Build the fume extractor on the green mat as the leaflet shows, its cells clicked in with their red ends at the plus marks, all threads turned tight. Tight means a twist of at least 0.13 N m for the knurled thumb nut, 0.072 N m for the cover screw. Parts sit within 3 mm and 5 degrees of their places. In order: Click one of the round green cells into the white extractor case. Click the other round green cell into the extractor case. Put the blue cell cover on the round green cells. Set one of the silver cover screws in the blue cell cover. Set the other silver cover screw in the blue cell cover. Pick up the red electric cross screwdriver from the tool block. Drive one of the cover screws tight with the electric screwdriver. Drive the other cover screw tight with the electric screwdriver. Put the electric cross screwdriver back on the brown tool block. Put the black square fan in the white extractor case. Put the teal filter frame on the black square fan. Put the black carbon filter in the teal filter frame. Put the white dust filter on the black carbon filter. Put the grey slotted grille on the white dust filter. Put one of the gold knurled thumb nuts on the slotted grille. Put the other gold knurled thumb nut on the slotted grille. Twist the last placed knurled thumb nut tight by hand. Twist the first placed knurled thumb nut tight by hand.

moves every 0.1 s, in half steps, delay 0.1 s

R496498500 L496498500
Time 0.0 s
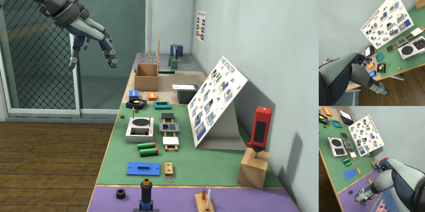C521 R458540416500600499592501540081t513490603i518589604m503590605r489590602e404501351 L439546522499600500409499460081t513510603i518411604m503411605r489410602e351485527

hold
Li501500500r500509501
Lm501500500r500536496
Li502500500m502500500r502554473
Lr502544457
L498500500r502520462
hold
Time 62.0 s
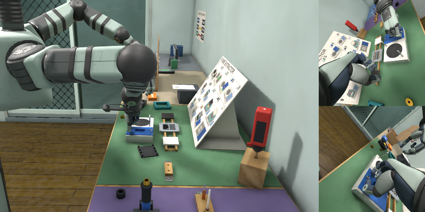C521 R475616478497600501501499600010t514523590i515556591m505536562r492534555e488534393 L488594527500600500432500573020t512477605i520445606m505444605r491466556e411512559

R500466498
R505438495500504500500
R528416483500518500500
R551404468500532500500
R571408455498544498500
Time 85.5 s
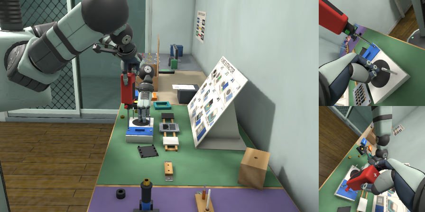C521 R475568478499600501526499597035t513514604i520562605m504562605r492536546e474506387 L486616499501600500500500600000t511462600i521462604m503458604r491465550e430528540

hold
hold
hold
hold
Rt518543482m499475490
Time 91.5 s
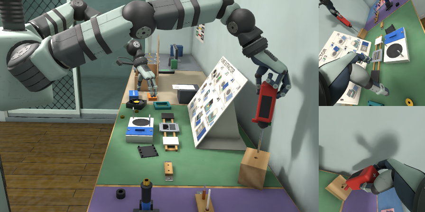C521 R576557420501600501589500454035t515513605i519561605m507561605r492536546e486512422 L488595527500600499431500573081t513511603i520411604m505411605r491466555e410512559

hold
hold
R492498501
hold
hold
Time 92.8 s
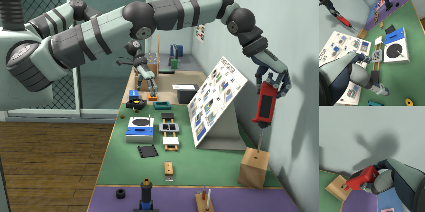C521 R576556420501600501589500454035t515513605i519561605m507561605r492536546e486512422 L488594527500600499432500573081t513511603i520411604m505411605r491466555e410512559

Rt503545481i499478493m497478490
hold
hold
hold
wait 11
R490506497498500500500m499479491
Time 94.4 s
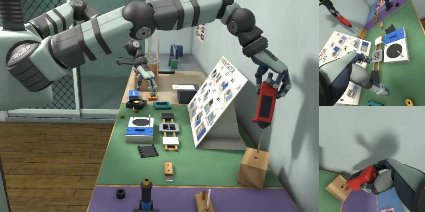C521 R576556420501600501589500454035t513513605i522561605m505561605r492536546e486512422 L488594527500600499432500573081t513511603i520411604m505411605r491466555e410512559

R489516495496500500500
R490518497
R492516499
R494508501500500500500
hold
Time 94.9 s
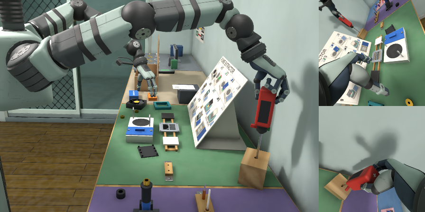C521 R575561419501600500589499454035t513513605i521561605m504561605r492536546e486512419 L488594527500600499432500573081t513511603i520411604m505411605r491466555e410512559

hold
R492496501
hold
hold
hold
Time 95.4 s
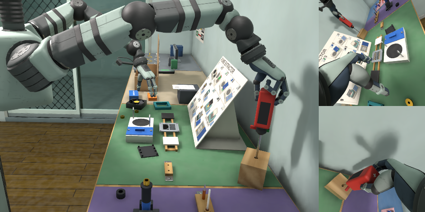C521 R575561419500600500589499454035t513513605i521561605m504561605r492536546e486512419 L488594527500600499431500573081t513511603i520411604m505411605r491466555e410512559

hold
R492496499
R490494497
hold
hold
hold
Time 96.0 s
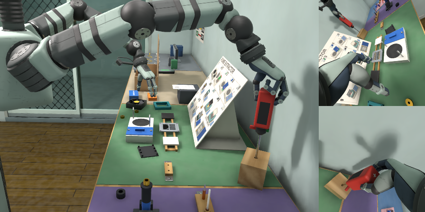C521 R575561419500600500589499454035t513513605i521561605m504561605r492536546e486512418 L488594527500600499432500573081t513511603i520411604m505411605r491466555e410512559

hold
R494522501
R494546501
R494554499
R494546499
R494536501
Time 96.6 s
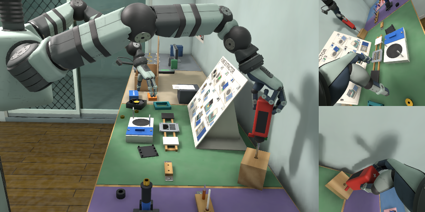C521 R575570419500600499589499454035t513513605i521561605m504561605r492536546e487514413 L488594527500600499431500573081t513511603i520411604m505411605r491466555e410512559

R494522503
R494508503
hold
hold
R494496499t503545481i496477492
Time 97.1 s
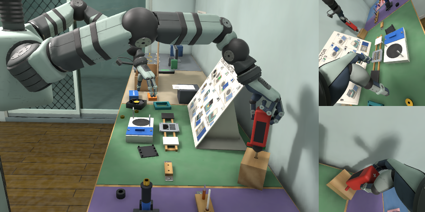C521 R575575419501600499589499454035t513513605i521561605m504561605r492536546e487516412 L488594527500600499431500573081t513511603i520411604m505411605r491466555e410512559

hold
hold
hold
hold
hold
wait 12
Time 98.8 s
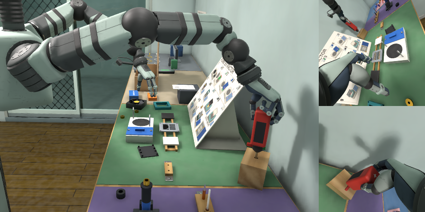C521 R574575419501600500589499454035t512513605i520561605m504561605r492536546e487515412 L488594527500600499432500573081t513511603i520411604m505411605r491466555e410512559

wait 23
Rt503544481
hold
hold
hold
hold
hold
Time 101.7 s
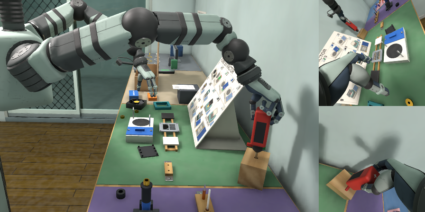C521 R574575419501600500589499454035t511513605i520561605m504561605r492536546e487515412 L488594527500600499432500573081t513511603i520411604m505411605r491466555e410512559

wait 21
Rt505544481m501479491
hold
hold
hold
Rt506544480i496476491
hold
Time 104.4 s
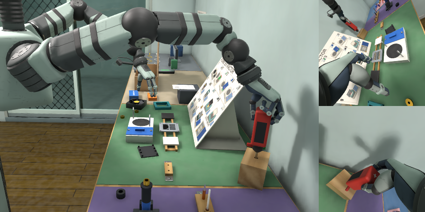C521 R574575419501600500589499454035t511513604i521561605m507562605r492536546e487515412 L488594527500600499432500573081t513511603i520411604m505411605r491466555e410512559

hold
Rt507544481i499477492
hold
hold
hold
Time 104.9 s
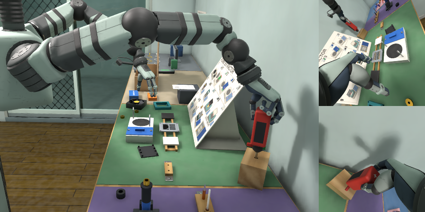C521 R574575419501600500589499454035t512513605i517561605m506561605r492536546e487515412 L488594527500600499431500573081t513511603i520411604m505411605r491466555e410512559

hold
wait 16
Rt504545480i500477492m498479491
hold
hold
hold
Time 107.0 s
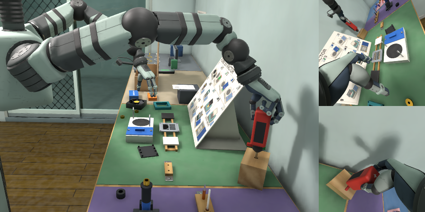C521 R574575419501600500589499454035t512513605i518561605m504561605r492536546e487515412 L488594527500600499431500573081t513511603i520411604m505411605r491466555e410512559

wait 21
Rt504544480
hold
hold
hold
hold
hold
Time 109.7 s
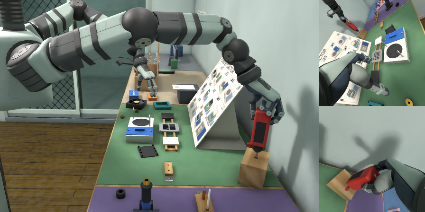C521 R574575419501600500589499454035t511513604i518561605m504562605r492536546e487515412 L488594527500600499432500573081t513511603i520411604m505411605r491466555e410512559

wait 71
Rt506544480
hold
hold
hold
hold
hold
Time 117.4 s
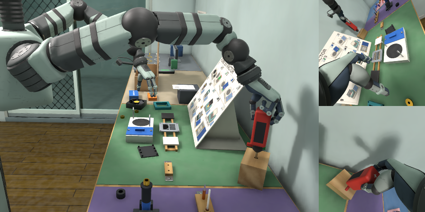C521 R574575419501600500589499454035t512513605i518561605m504562605r492536546e487515412 L488594527500600499432500573081t513511603i520411604m505411605r491466555e410512559

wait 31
Rt504544481i499478493
hold
hold
hold
hold
hold
hold
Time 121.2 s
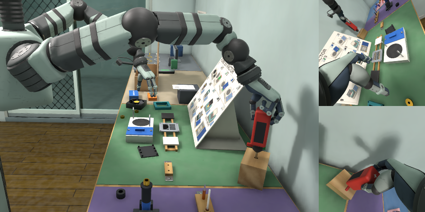C521 R574575419501600500589499454035t511513605i519561605m504562605r492536546e487515412 L488594527500600499432500573081t513511603i520411604m505411605r491466555e410512559

hold
hold
hold
hold
hold
hold
hold
hold
hold
hold
hold
hold
hold
hold
hold
hold
hold
Rt506544481
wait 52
Rt504544482m500480492 L495500505500498500500
R494496501t501522495i500489498m500490497 L489508523500490500500
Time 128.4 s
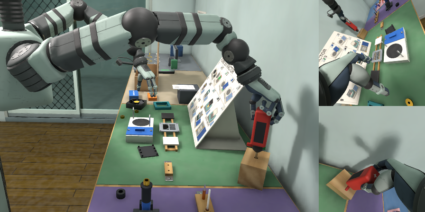C521 R574575419501600500589499454035t512513605i519561605m504562605r492536546e487515412 L488594527500600499431500573081t513511603i520411604m505411605r491466555e410512559

Rt501500500i500500501m500499500 L481516546500482500500
Rt500499500i500501500m500501500 L472524568500474500500
R494492501 L469528582500468500500
R494468501t500501500i500501500m500501500 L468528586500466500500e460522539
R496442498t500500499i500501500m500501500 L468530584500466500500
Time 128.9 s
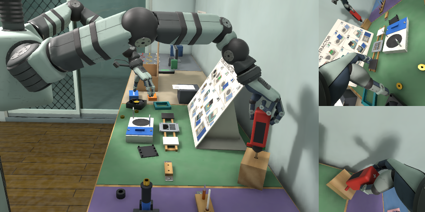C521 R574574419500600500589499454040t512510605i519563606m504563605r492536546e487515413 L482600542500600499418500557081t513511603i520411604m505411605r491466555e402515568

R493438495t500497499i500505500m500505500r500500501 L467538582500466500500
R485454490500498500500t500494499i500508499m500508499r500499504 L471544578500470500500
R464480482500492500500t500493500i500510500m500510500r500499504 L477540561500476500500
R439502479500486500500i500508500m501508500r500499504e471478405 L483532542502482500500
R414514490500478500500t500499500i500504500m501504500r500499505e465490387 L488520520502490500500
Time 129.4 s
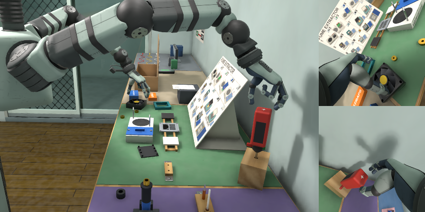C521 R570564417501600499590499457056t512505604i519573606m505573605r492535550e482508403 L476611562499600499406500533081t513511603i520411604m505411605r491466555e395521574

R400520510500472500500i501500500m501500500
R397524528500468500500r500499503
R396526538500466502500i500499500
R398528542500466502500t501500501m500499500r500500501
R400528544500466502500
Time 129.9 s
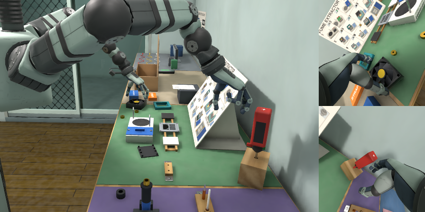C521 R545570421501600500599499483057t512505604i520574606m506574605r492534555e472511379 L475612563499600500405499531081t513511603i520411604m505411605r491466555e394522574

R401530546500466502500 L498498500
R403530548498464502500
R405530549498464502500
R408528553500462502500
R410530553500462502500e505522491
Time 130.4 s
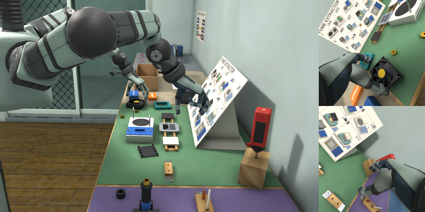C521 R520578434501600499599499515057t513505605i520574606m506574605r492534555e469516372 L475612563499600500405499531081t513511603i520411604m505411605r491466555e395522574

R414530552500462502500e510518499
R419530552500462502500
R425528551500462500500
R433528550500462500500e516502516
R453520542500470502500e520514514
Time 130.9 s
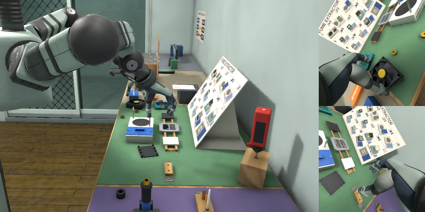C521 R499586448501600499588500548057t513505605i520574605m506574605r492534555e472518374 L475612563499600500405499531081t513511603i520411604m505411605r491466555e395522574

R478510521500484502500e513514507
hold
R498498498
hold
hold
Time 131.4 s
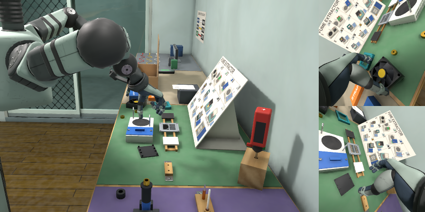C521 R495588451500600499582501557057t513505605i520574606m506574605r492534555e473520374 L475612563499600500405499531081t513511603i520411604m505411605r491466555e395522574

hold
hold
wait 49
R495500505500490500500 L498518498
R493504507500478500500 L498538496500500498500
R491506509502470500500 L500546498
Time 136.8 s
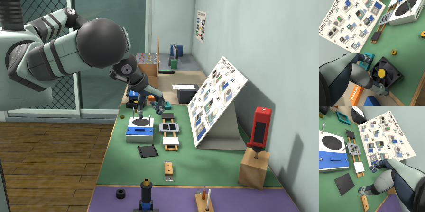C521 R494588452500600499579501561057t513505605i520574606m506574605r492534555e473522373 L475615563499600500405499531081t513511603i520411604m505411605r491466555e396524574

R491506511502466500500 L500538500
R489508511500464500500 L498520498
R487508512500464500500
R487506512500464500500
R489506511500464500500 L498500500
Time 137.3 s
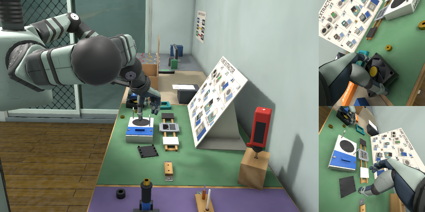C521 R492590455500600500557500582057t513505605i520574606m506574605r492534555e471528369 L475622563500600500405500531081t513511603i520411604m505411605r491466555e397527575

R489508511500464500500
R489508513502464500500
R491506511502470500500 L498498500
R493504507500478500500
R495500505500488500500
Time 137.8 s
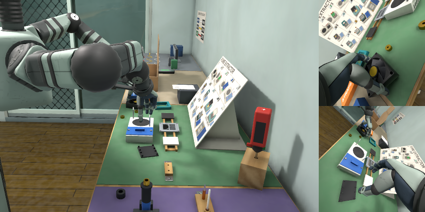C521 R490592458500600500530500596057t513505605i520574605m506574605r492534555e472530369 L475622563500600500405500531081t513511603i520411604m505411605r491466555e397527575

hold
hold
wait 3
R500500498
hold
hold
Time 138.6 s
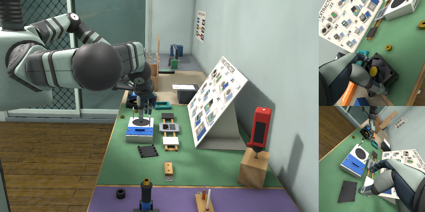C521 R490593459499600500526500596057t513505605i520574606m506574605r492534555e472530369 L475622563500600500405500531081t513511603i520411604m505411605r491466555e397527575

hold
R498498500
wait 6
Lt500492501i500505501m500504500
Lt500490501i500507501m500506500
Lt500496501i500504501m500506500
Li500500501m500506501
Lt500492501i500504501m500502501
Lt501481502i500509502m500505501r500500498
